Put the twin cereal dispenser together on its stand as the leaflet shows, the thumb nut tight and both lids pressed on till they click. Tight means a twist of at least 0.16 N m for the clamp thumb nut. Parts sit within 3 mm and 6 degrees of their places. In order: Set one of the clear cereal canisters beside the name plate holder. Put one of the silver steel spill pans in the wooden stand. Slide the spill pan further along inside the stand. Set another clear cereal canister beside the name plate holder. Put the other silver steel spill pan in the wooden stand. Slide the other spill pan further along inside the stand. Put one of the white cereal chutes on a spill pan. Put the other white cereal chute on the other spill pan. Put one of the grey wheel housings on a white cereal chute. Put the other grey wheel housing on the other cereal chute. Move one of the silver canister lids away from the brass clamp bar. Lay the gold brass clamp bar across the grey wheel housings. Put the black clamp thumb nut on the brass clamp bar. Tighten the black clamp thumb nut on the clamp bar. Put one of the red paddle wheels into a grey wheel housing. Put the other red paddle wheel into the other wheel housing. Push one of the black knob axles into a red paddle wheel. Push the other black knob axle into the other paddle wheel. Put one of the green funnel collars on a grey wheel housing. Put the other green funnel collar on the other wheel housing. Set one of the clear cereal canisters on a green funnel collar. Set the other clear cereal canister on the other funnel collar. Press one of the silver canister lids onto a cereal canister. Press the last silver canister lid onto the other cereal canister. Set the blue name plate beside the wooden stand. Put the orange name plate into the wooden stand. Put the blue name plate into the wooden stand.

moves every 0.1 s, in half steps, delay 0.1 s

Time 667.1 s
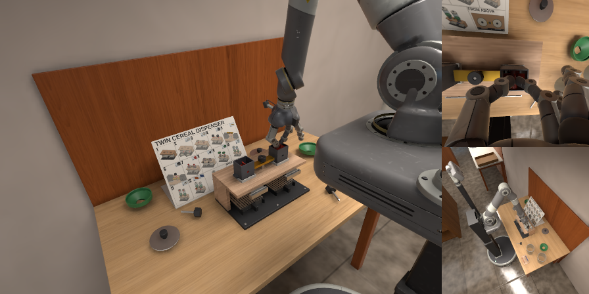C528 R549605458496597523584490554000t500487675i530599675m500508678r470598675e559444408

R500510500
R500510500
hold
hold
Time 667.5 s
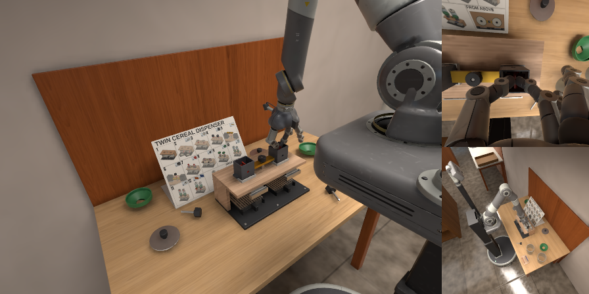C528 R549607458496597523584490554000t500488675i530599675m500508678r470598675e559446410

hold
Rt500508497m500488495
R500498500t500503499m500495498
Rt500499500m500501500
R500494498t500498500m500502500
R500480500t500497500m500503500
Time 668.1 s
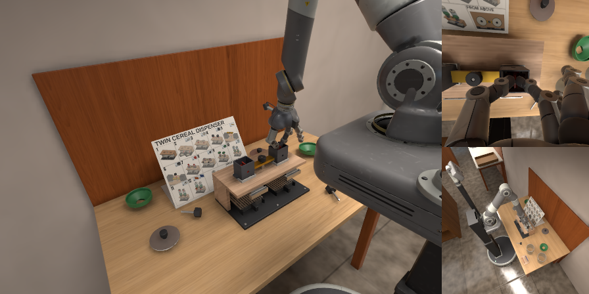C528 R549606458496597523584491554000t500487675i530599675m500509678r470598675e559446410

R500464500t500496500m500503500
R502458500t500495500i500510494m500506500r500510494
R502462500t500497500i500514491r500515491
R500478502t500498500i500515490r500515490
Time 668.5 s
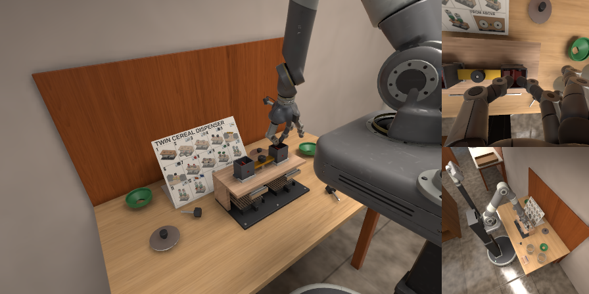C528 R549600458496597523584491554007t500483675i530601674m500513678r470600674e560441404

Ri500514490r500514490
Ri500512490r500512491
Ri500509493r500509492
R496500496t500496500m500504499
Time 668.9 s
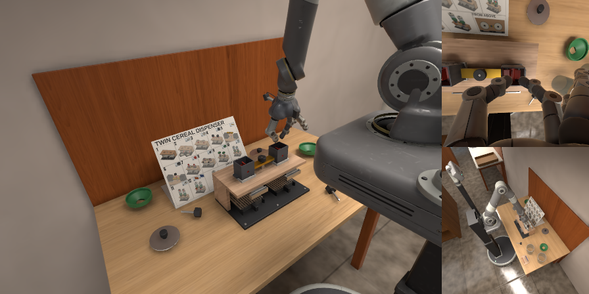C528 R549597458496597523584491554012t500481676i530617663m500517678r470617663e559440401

R477494488502496498500t500487500i500503498m500512499r500503497
R454488480502490496500t500483500m500517500
R431486470504486496500r500505496
R420486463503484494500i500501499r500505496e451498444
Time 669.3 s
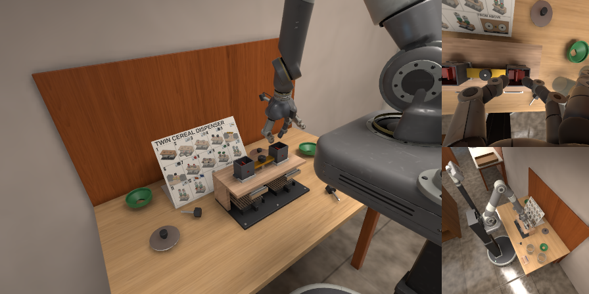C528 R544596455496597524582489557032t500472676i530624658m500527678r470621661e555439397

R414486459503482492500t500496500e451500442
R406490458505480492500r500501499e447506440
R398498455505476492500r500501499e441512441
R393510451505476490500e432524440
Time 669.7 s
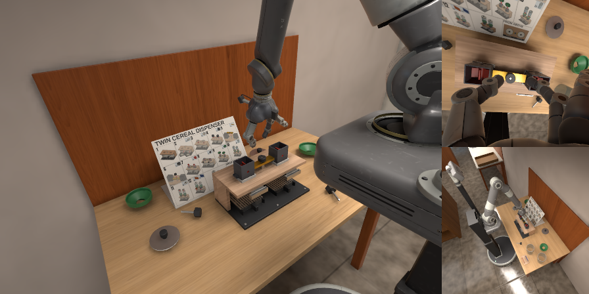C528 R524593447498596527572483567047t500464676i530623658m500534678r470623658e544439384

R389520449505476490500r500502498e424534438
R391532451505474490500e420546439
R396544453505474490500e421556445
R402558454503476490500e422566455
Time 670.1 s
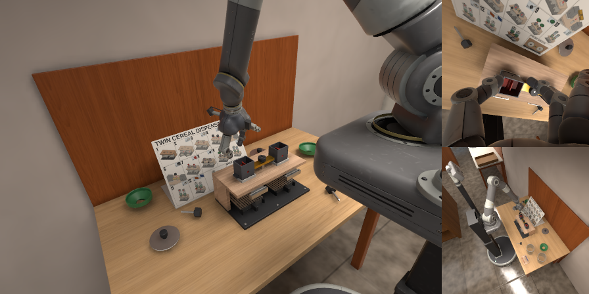C528 R500597436500595530556475579048t500464676i530623658m500534678r470623659e527447371

R408570458503476490500r500503497e424574460
R412578459505476492500e429582464
R416584461505476492500e435588468
R423590465503476490500e441594471
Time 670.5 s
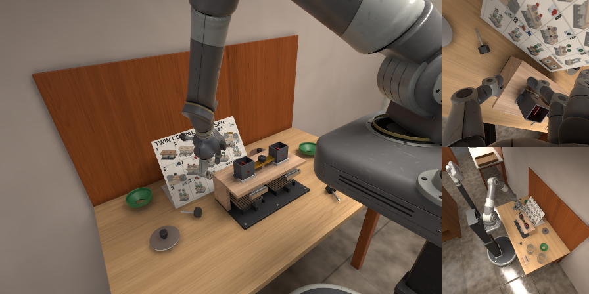C528 R479612426503594533539468587048t500464676i530623658m500534678r470622659e510463361

R433594470503476490500
R448600474503476492500
R464596483503478494500
R483576493502486496500
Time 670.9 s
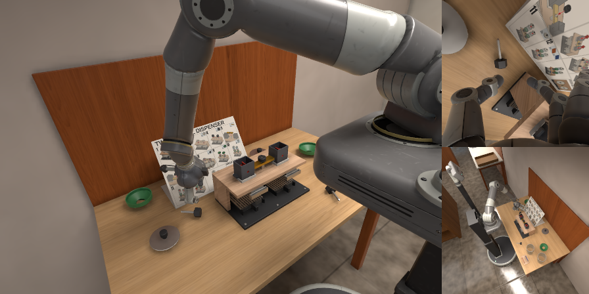C528 R464633419505593536519463591048t500464676i530623658m500534678r470622659e498486356

R496550500
R502522502
hold
hold
